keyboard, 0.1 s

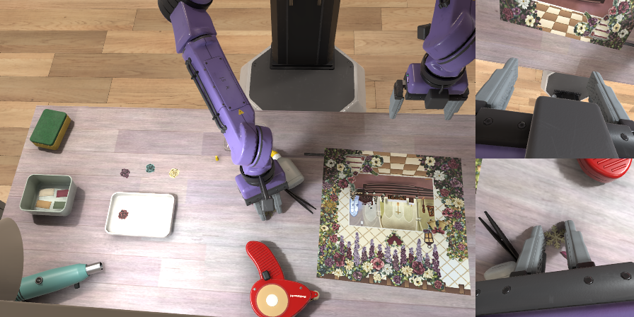R -23 977 340, 12 95 -28, -92 0 -40, 28. L 284 815 479, 0 100 0, -100 0 8, 94. Camera 993, -9 90 43, 100 10 0

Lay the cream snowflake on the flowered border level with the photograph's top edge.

R> r8 x1
